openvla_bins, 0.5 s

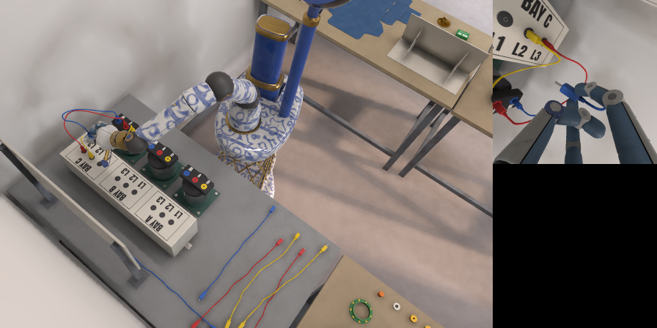R -563 -105 1370, -81 -14 56, -37 -63 -69, 20, tips 0 29 102, 12 1 146, -13 3 145. Base. Camera 1488, 8 -48 -87

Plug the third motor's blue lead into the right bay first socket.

122 181 174 138 109 130 8 128 128 128 128 128 128 128 128 128 128 128 128
